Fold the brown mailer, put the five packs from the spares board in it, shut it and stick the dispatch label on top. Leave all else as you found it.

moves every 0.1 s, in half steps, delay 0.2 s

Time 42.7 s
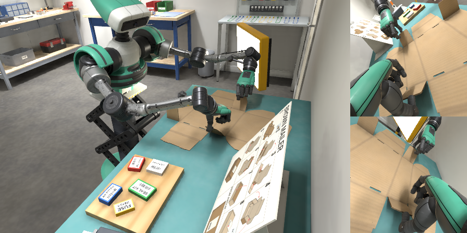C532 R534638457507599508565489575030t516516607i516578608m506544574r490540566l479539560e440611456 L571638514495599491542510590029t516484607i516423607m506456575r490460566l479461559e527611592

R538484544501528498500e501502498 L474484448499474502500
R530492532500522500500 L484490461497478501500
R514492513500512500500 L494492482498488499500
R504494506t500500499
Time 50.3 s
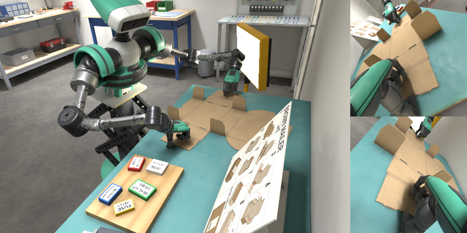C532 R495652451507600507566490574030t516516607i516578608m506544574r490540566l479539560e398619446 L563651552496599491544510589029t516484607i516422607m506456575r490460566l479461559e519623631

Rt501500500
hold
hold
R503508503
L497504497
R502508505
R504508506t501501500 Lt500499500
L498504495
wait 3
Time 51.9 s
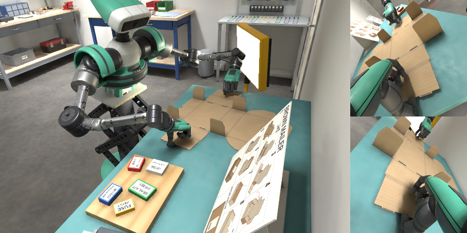C532 R496648452507599508567490574033t516512609i516578608m506544574r490540566l479539560e399619445 L562647550495600491544510590032t515487608i516422607m506456575r490460566l479461559e520622630

R512478523t501507497 L485476479t501494497
Rt501507497 Lt501494497
Lt501495498
R507508509 Lt501496498
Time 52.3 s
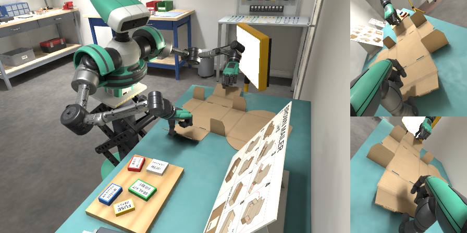C532 R497640455507599507567490574030t516516607i516578608m506544574r490540566l479539560e402617445 L560638548496599491544510589029t515483607i516422607m506456575r490460566l479461559e522620628

Rt502504498
Lt502498499
R509508515 L492508488
R525492539t501502499 L478492465
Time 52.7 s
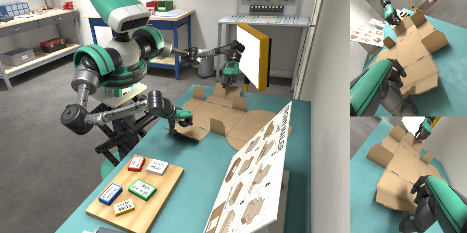C532 R497639455507599507567490574028t516518606i516578608m506544574r490540566l479539560e402617445 L560638548496599491544510589027t515482606i516422607m506456575r490460566l479461559e522620628

R540476560504498500500 L461476442
R538478555507498499500t501501500 L463476448496502505500t502499500
R519488523509498495500t502499500 L484488476492502508500t502501500
R483488478514496488500t502497501 L516486524483504510500t502502501
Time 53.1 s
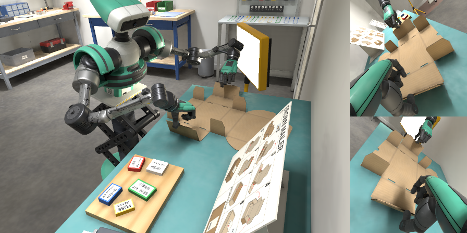C532 R502635462507599509566489574025t516521605i516578608m506544574r490540566l479539560e408617445 L555633540495599490544511589025t516480605i516422607m506456575r490460566l479461559e523620624

R456482445519494482500t500497501 L536478559477506512500t500502501
R457466447520494483500t499497501 L534464558476506511500t499502501
R476454470517494485500e482490497 L519454532480506511500
R493464491512496492500 L507466509489504506500t499501500
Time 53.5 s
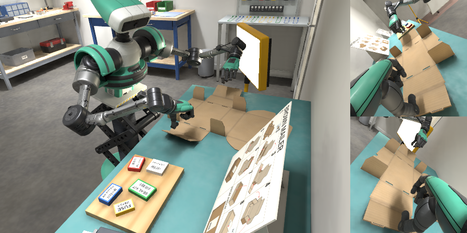C532 R497629455518596522561472574029t517517607i516578608m506544574r490540566l479539560e401617445 L559628548487596476546528584028t517483607i516422607m506456575r490460566l479461559e522620627

hold
hold
hold
hold
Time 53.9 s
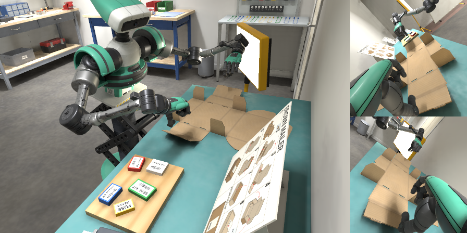C532 R497626455520595525560468573030t516516607i516578608m506544574r490540566l479539560e401616445 L560625548485595473546531583029t516483607i516422607m506456575r490460566l479461559e523620627

Lt500501501i500499502
Lt501504508i500493510m500499511
Lt502513515i502483516m499487533
Lt498522515i505477514m499456547
Lt499522508i507482506m501443536
Li506492501m501454516
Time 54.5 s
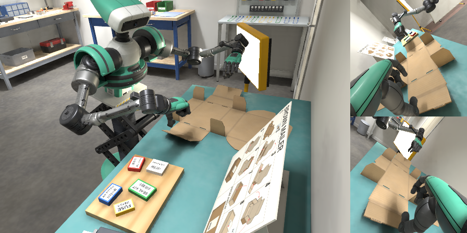C532 R497626455520595525560468573030t516516607i516578608m506544574r490540566l479539560e401616445 L560625548485595473546531583059t517497622i518403624m505443610r490460566l479461559e523620627

Lt499507499i503497500m501475502
Lt499503499
hold
hold
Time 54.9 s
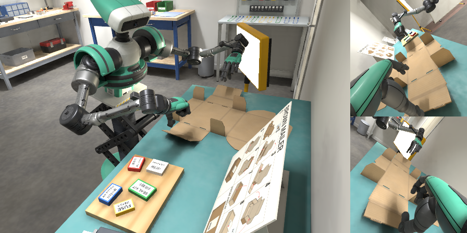C532 R497626455520595525560468573030t516516607i516578608m506544574r490540566l479539560e401616445 L560625548485595473546531583096t515511623i523395625m506395626r490460566l479461559e523620627

Rt500499503i500502504m500500503
Rt501492511i501511513m499503520
Rt501483516i503521516m499520540
Rt499476512i506522511m500553545
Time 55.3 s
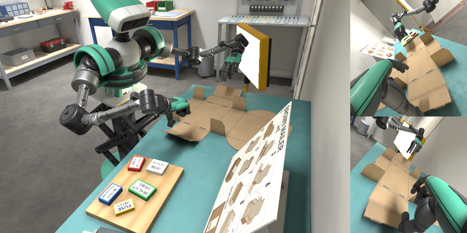C532 R497626455520595525560468573031t516515609i516579611m506544576r490540566l479539560e401616445 L560625548485595473546531583096t515512623i523394624m506393626r490460566l479461559e523620627

Rt499480505i506514503m501553529
Rt499490501i505505500m501540509
Rt499496499i502502499m501518500
hold
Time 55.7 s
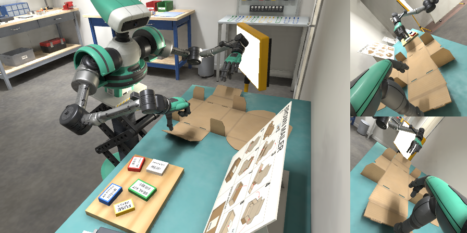C532 R497626455520595525560468573095t516490623i522604625m506594626r490540566l479539560e401616445 L560625548485595473546531583096t515512623i523394624m506393626r490460566l479461559e523620627

Ri500501500
hold
hold
hold
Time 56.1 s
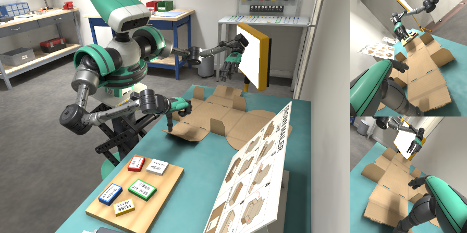C532 R497626455520595525560468573096t515488623i523607624m506606625r490540566l479539560e401616445 L560625548485595473546531583096t515512623i523394624m506393626r490460566l479461559e523620627

hold
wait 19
R530490537493502506500 Lt500496501i500503501m500501499
R558482574487506510500 Lt500488502i500511502m500507500
R577474600482506512500 Lt500483501i500516501m500512500
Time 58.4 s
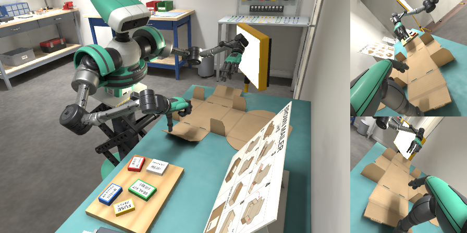C532 R498626456518595524561470573096t515488623i523606624m506606625r490540566l479539560e403616445 L560625548485595473546531583096t515511623i523395624m506394625r490460566l479461559e523620627

R577478600482508512500 L501500503t500486500i500513500m500512500
R575490601484506513500 Lt500489500i500510500m500512500
R571508599486506513500e587486521 Lt500489500i500511500m500512500
R570518601486506513500e586484528 Lt500486500i500512500m500512500
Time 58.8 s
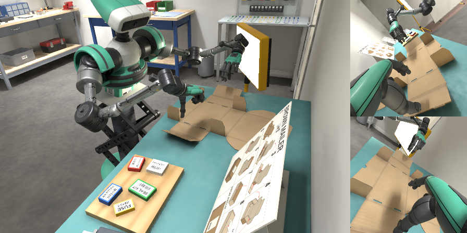C532 R513622475510599512566485574096t515488623i523606624m507606625r490540566l479539560e419614447 L560625548485595473546531583068t515494624i523412625m506408625r490460566l479461559e523620627

R567526598485506511500 L501500503499500502500t500488500i500511500m500512500
R553552579488504508500 L509504519495504502500t500497500i500505500m500512500
R536578554 L517514537491506505500t500498500i500504500m500505500
R520582530 L519522538491506505500t500502500i500501500m501500500
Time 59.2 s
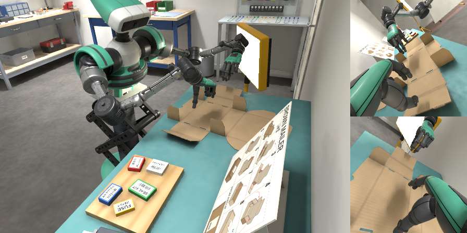C532 R525628493502600502569498572096t515488623i523606624m507606625r490540566l479539560e435612453 L561625549484595472547532582041t515480624i523425626m506424625r490460566l479461559e522620627

R509564515 L512528527494506504500t501491499i500506499m500503499r500499499l500500499
R504542506 L505532513t500499500i500501500m500503500r500499500l500501500
R502528501500500500500 L500532504t500494499i500504499m500504499l500501500e495504507
R500520500 L498534499t499502500i500498500m500500501r500500501l500500501
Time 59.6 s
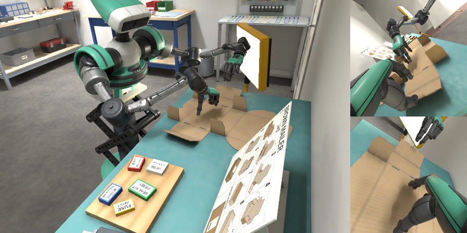C532 R528642498501600501569498572096t515488623i523606624m507606625r490540566l479539560e436618456 L563631555480593468549538579033t515477624i523429625m506428625r490459565l479461559e521621628

R498520499 L498534499
R498520499 L498536499
R500518500 L498532499
R500514500 L500526500m500500499
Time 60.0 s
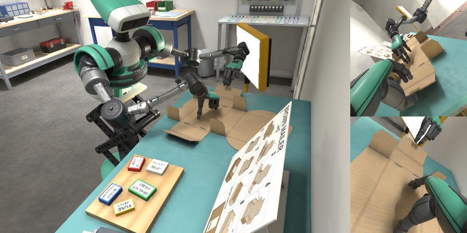C532 R528646498501600501569498572096t515488623i523606624m507606625r490540566l479539560e435620456 L563638555480593468549537579035t515478624i523428625m506427626r490460566l479461560e520623629

R500510500 L500516500
hold
L498502499
hold
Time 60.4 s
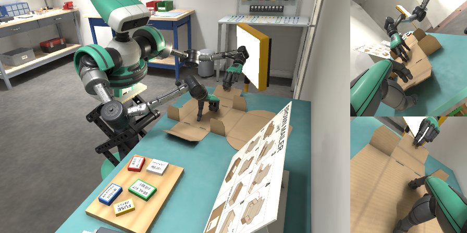C532 R528648498501600501569498572096t515488623i523606624m507606625r490540566l479539560e435620456 L563641555480593468549537579036t515478624i523428625m506427625r490460566l479461560e519624630

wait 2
R500504500m499500500
R500510500
R500516500
R498520499t500501500
R498524499t500500499
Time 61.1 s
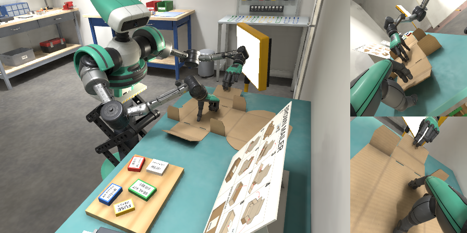C532 R528648498502600502569497572096t515487622i523606624m506606625r490540566l479539560e434621456 L563641555480593468549537579036t515478624i523428625m506427625r490460566l479461560e519624630

R501526498t500498499m500501501
R501528498t500497499
Rm500501502
Rt500498499m500502502
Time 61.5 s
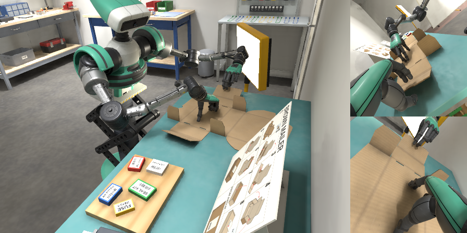C532 R528649498503600502569496572096t515486621i523606624m506605624r490540566l479539560e434621457 L563641555480593468549537579036t515478624i523428625m506427625r490460566l479461560e519624630

hold
Rt501499499
Rm499503501 L502500496t500498500i500502500m500502500
R499530497m499504501 L497498488t500496500i500504500m500504500
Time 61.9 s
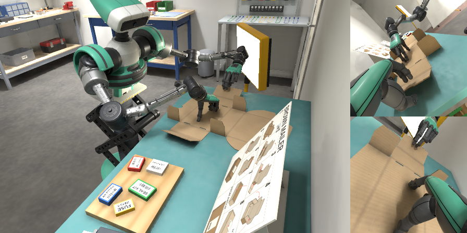C532 R528648498504600502570496572096t515486621i523606624m507605625r490540566l479539560e434621456 L563641555480593468549537579036t515478624i523428625m506427625r490460566l479461560e519624630

R499532497t500498500 L490498476m500504500
L486496470t500497500i500504500m500504500
Rm499505501 L486496472t500497500i500504500m500504500
Rt501499499 L491494481t500497500i500504500m500504500
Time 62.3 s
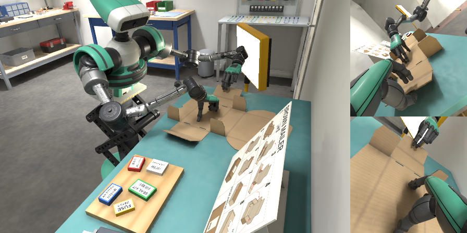C532 R528648498504600502569495572096t514485621i523606624m506605625r490540566l479539560e434622456 L560640551480593468549537579027t515475624i523432625m506432625r490460566l479461560e519625629

L497496488502500501500t500497500i500504500m500504500
Rm500506500 L501494492t500502500i500504500m500504500
Rt501497499 L500496494503500499500i500504500m500504500
L500496494i500504500m500504500
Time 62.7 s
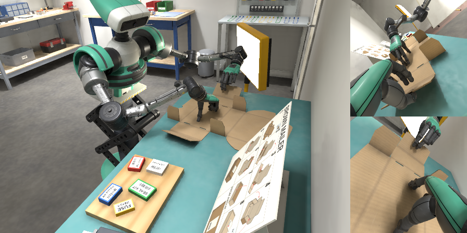C532 R528648498504600503569495572096t515486621i523606624m506605626r490540566l479539560e434622456 L559639549480593469549537579021t515473624i523437625m506437625r490460566l479461560e519625628

Rm499506500 L500496494i500504500m500504500
Rm499507500 L501496492502500501500i500504500m500504500
L499496491503500499500i500504500m500505500
L499492491503500497500i500504500m500505500
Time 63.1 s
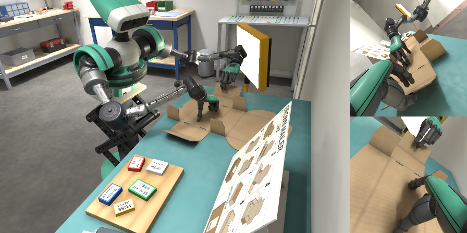C532 R528648498504600502569495572096t515486621i523606624m506605625r490540566l479539560e434622456 L558638548481594470549535580018t515476624i523442625m506443625r490460566l479461560e520625628

L498484490506500496500i500505500m500505500
Rm499508500 L491464479517500492500i500505500m500504500
L484446467526500485500t500496500i500500499m500500499
L476436455529500482500t501491499i500501499m500501499r500500499l500500498
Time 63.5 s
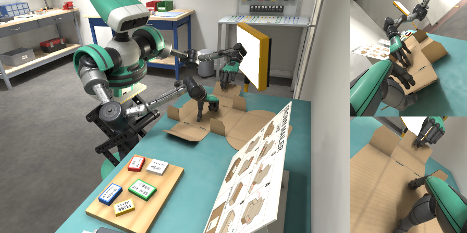C532 R528648498504600502569495572096t515485621i523606624m506605625r490540566l479539560e434622456 L557634546484596475550529581014t515476624i523447626m506448625r490460566l479461560e521623626

Rm499508500 L469440450527500483500t501486497i499502498m500503498r500500497l501500497
L467448445523500486500t501485496i499504498m500505497
R499534497 L465458440517500490500m500503498r500500497l501499497
L463470434512500492500t501491498i499504500m499504499r500500497
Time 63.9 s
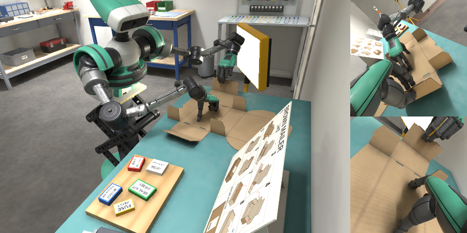C532 R528648498504600502569496572096t515485621i523606624m506607625r490540566l479539560e434622456 L550621537497600496553505585001t515466622i523450623m506450623r490460564l479461557e526616618

L461480434507500494500m499505499l500500498
L464490437i499504499m499506498r500500497l500500498e506490459
Rm500504500 L469498446t501490497i499506498m500508497l500500498e502494468
L482502466r500500497l500499498
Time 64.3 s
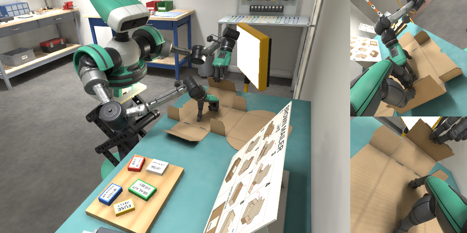C532 R528649498504600502569496572096t515485621i523606624m506609625r490540566l479539560e434622456 L542617525500600500553500585000t516466623i522451624m506450625r491460560l479460554e528612608

R499532497m500502500 Ll500499498
Rm500501500 Lr499499498l500499498
Lm498507496
R497534497t502498500m500499501 L503504497
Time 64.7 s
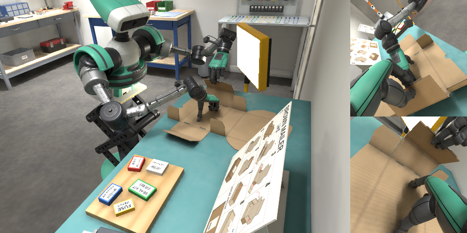C532 R528649498504600502569496572096t515485621i523606624m506610624r490540566l479539560e434621457 L540617522501600500553500585000t516466623i523451625m507451625r490459558l479459552e528612605

Lt500495499i499503499m499504498
Rm500498502 L505502498t501500500i500501500m501500500r501501500
Rt502499500 L507500499t500501500i500499500m501499500
Rt502500500m501497502 L506498500t500501500i500499500m501498500
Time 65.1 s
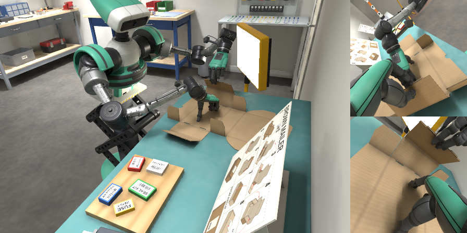C532 R528649498503600502569496572096t514484621i523606624m506610624r490540566l479539560e434621457 L540617522500600500553500585002t516468623i523450625m507450626r490459557l478459551e528612605

Rm501496502 L516482509t500502500i500498500l500500501
L533454525503500499500t500502500i500497500m500497500
Rm501495502 L557450513502500494500t500509500i500485501m500488500r500501502l500501503
Rt502500500m500494502 L578474474505502487500t499513500i500484500m500483499r499499505l500501504
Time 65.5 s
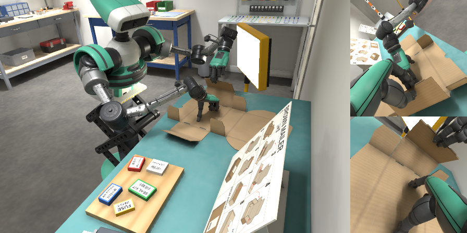C532 R528649498504600502570496572096t515484621i523606624m506610625r490540566l479539560e434621457 L543613524501600500553499585007t516470624i523448625m508448625r491460557l478459552e529610605

L587510439509502480500t499508501m499487500r499499505
Rm501493502 L586534425509502473500t500501501i501495500r500500504l500500503
L574558432507502473500t500496500r500500502
Rm501492503 L562578441507502473500t500495500m499499500r500500502l500500502
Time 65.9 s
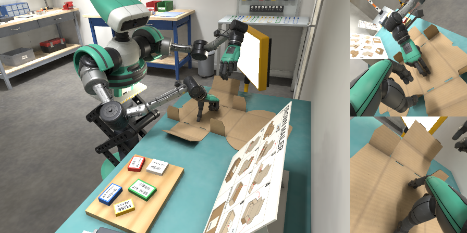C532 R528649498504600502569496572096t515484620i523606624m506609624r490540566l479539560e434622457 L559612517512599504553490584032t515480624i523432625m507432625r490460562l478460556e529601594

Rm501491503 L544588458505500478500r500500502
L526586474503500488500r500500502
Rm501490503 L511574489r500500502l501500501
L504562495l501501501
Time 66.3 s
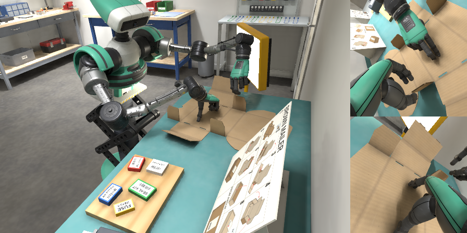C532 R528649498504600502570496572096t515484620i523606624m506609625r490540566l479539560e434622457 L569629509525596508552480583028t515475624i524432626m506431625r490460565l478460558e527602587

Rm500489503 L503542497
L502522496l500501501
Rm500489502 L502508496
Rm501488502
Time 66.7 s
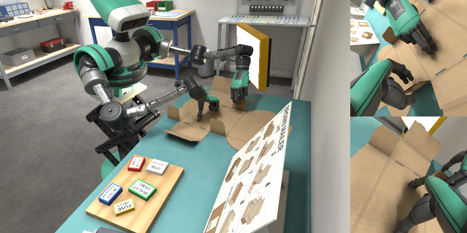C532 R529649498504600502569495572096t515483620i523606624m506609625r490540566l479539560e434622457 L569635508525596508552479583028t515475624i524432626m506431625r490460566l479461559e527606587

hold
Rm501487503
hold
Rm501487503 L503504497
Rm501486503 L504506495
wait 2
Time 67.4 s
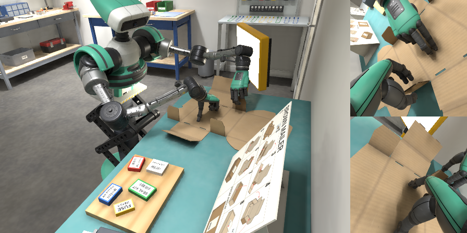C532 R529649498504600502569495572096t515483620i523606624m506608625r490540566l479539560e434622457 L569636508525596508551480583028t515475624i524432626m506431625r490460566l479461560e527607587

Rm501485503
Rt502501500
Lt500498500i500503500m500502500
Rm501484503 Lt500495500i500506500m500505500
Rt501500501 Lt500495500i500506500
Lt500495500i500507500m500505500
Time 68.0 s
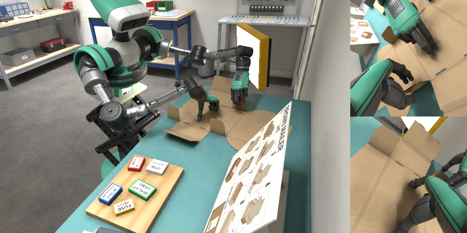C532 R529649498504600503569495572096t515483619i523606624m506608625r490540566l479539560e434622457 L569636508526596508552480583024t515473624i524435626m506433625r490460566l479461560e527607587

Rm501483503 Lt500496500i500507500m500505500
Lt500496500i500507500m500505500
R494534493 Lt500496500i500507499m500505500
Rt502502500 Lt500496500i500506499m500505500
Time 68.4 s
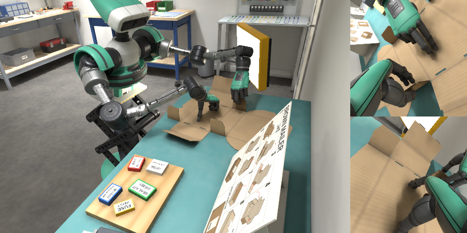C532 R529649498504600502570495572096t515482620i523606624m506608625r490540566l479539560e434622457 L569636508526596508552480583011t515468624i524443626m506440625r490460566l479461560e527607587

Rm501483502 Lt500495500m500505500
Lt500495500m500505500
Rm500482502 Lt500499500i499500500m500503500
R494534493t501501501 Lt500493497i498504498m500502498r500500499l500500499
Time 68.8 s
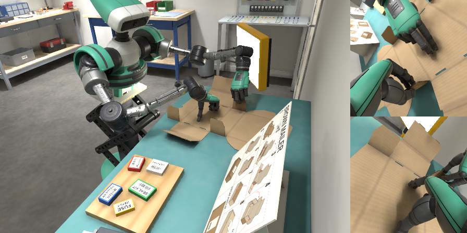C532 R529649498505600503569495572096t515483619i523606624m506608625r490540566l479539560e434622457 L569636508526596508551480583002t515464625i524448626m506446626r490460566l479461560e527607587

R494536493 Lt501486495i498508497m500505497r500500497l501500497
Rm501482503 Lt502480492i497510496m499507495
Rt501502501 Li497510496r500500497l501499497
Rm501482503 Li497511496r500500497l501499497
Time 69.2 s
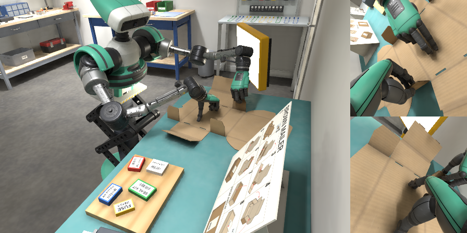C532 R529649499505600503569495572096t515482619i523606624m506607625r490540566l479539560e434622457 L569636508525596508551480583000t515462624i524448625m506448624r490460564l479461557e527607587

Lm500507497r500500497
Lr500500497l500500498
Lr500500497l500500498
Rm501481503
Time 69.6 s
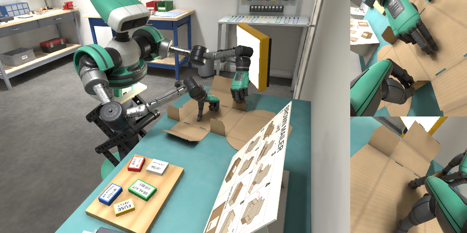C532 R529649499505600503569495572096t515483619i523606624m506607625r490540566l479539560e434622457 L569636508525596508552480583000t515462624i523449626m506448624r490460560l479460554e527607587

Li497511495r500499498l500499498
hold
L503502499
L488494508495500491500r499499499l500499499e508510538
Rt500502501m500480503 L469484522490500483500
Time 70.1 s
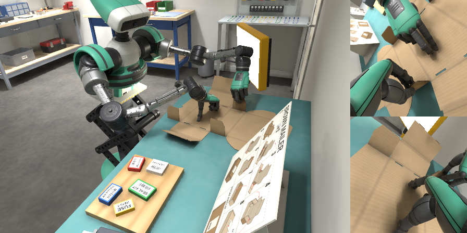C532 R529649499505600503569495572096t515483619i523606624m506607625r490540566l479539560e434622457 L569636508525596508552480583000t515462624i523449625m506448624r491459558l479459552e527607587

Rm500480503 L453484534485500479500
L444490539483500478500m499506497r500499499
R494536493494500508500 L442502539483500478500
R495536491m498481503 L441514538483500478500
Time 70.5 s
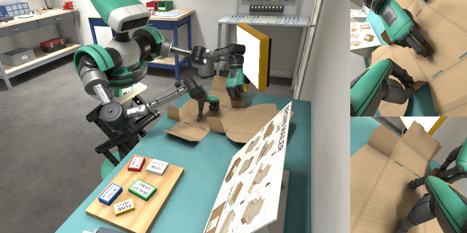C532 R529649499505600504569494572096t515482618i523606624m508606625r490540566l479539560e434622457 L562634513539592499549480585000t515462624i523448626m506449624r490458557l478458551e528613604

L446528536485500479500
Rm497482503 L451538534485500479500i498512495m500504498r500499499
L463538526490500483500
Rt500503502m497482503 L474532515494500489500
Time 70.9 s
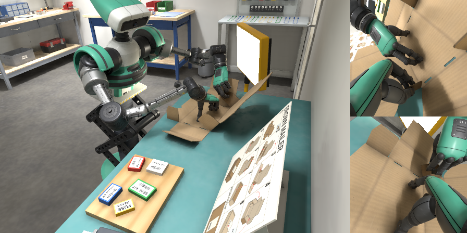C532 R528649499505600503569494572096t515481618i523606624m508606625r490540566l479539560e434622457 L552637520554584489545482587000t513462624i523449625m505449623r490458556l478458551e524619621

Rm497482503 L487520505
L493512501500500500500
Rm497482503 L498506499
Rt500503501 Lm501503499
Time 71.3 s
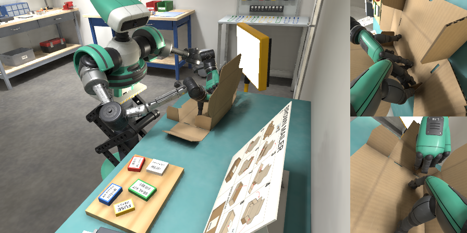C532 R528649499505600503569494572096t514481619i523606624m507606625r490540566l479539560e434622457 L549641522559580486544483588000t513462624i524449625m505449623r490457556l478458551e522621627

Rm496482503
Lt503488496i498507497m500502500
L501500498503500503500t500498500i500501500m499501500
L504498495504500506500t500501500i500499500m499500500
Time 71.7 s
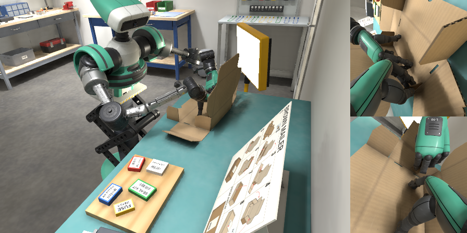C532 R528649499505600503568494573096t514481618i523606624m507606625r490540566l479539560e434622457 L549641522559580486544483588000t513462624i525449625m506448624r490457556l478458551e522621627

L507496494504500506500t500501500i500498500m500499500
Rm497483503 L509498495504500506500t501501499i500497499m500498499
L509496493505500504500t501502500i500497500m500497500
L504480495506500507500t501507500i500490500m500491500r500502502l500501502
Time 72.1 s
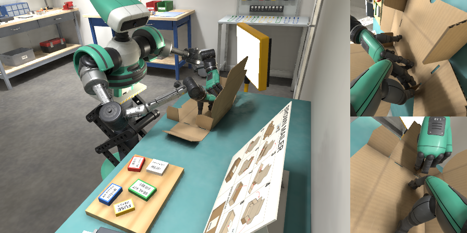C532 R528649499505600503568494573096t514482618i523606624m506606625r490540566l479539560e433622457 L549640522556582487545483588002t513465624i525447625m506447624r490457556l478458551e523620625

Rt501503502 L493442506509502515500t501511500i500486500m500486501r500501504l500501503
L478410517510502522500t501508500i499488500r500503505l501503504
Rt502503502 L462408528512502523500t501504500m501493501r500501506l501501505
L446428536514500523500l500500503
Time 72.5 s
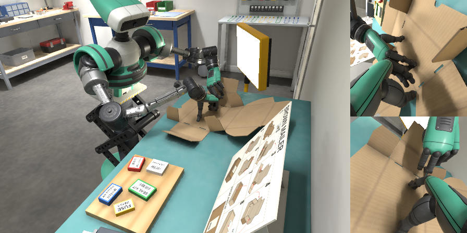C532 R528649499505600503568494573096t514482618i523606624m506606625r490540566l479539560e433622457 L548632523551586490547482587021t514473624i525436625m506436624r490459559l478459553e525616621

L430454548516500524500r500499503l500500503
Rm497483503 L418482556517500522500r500500502e499484528
L412514560513498514500r500500502l500500502
L422542552509498508500
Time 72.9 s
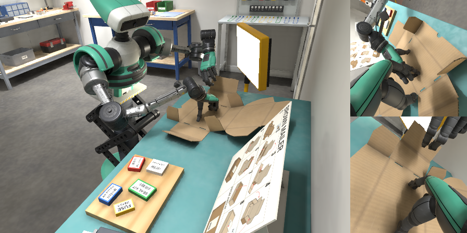C532 R528649499505600503568494573096t514482619i523606624m506606625r490540566l479539560e434622457 L532619533536593499550482584028t515475624i524432625m507432625r490459564l479461558e527612623

L449570533
L477580512
L496576500
Rm498484502 L503556497
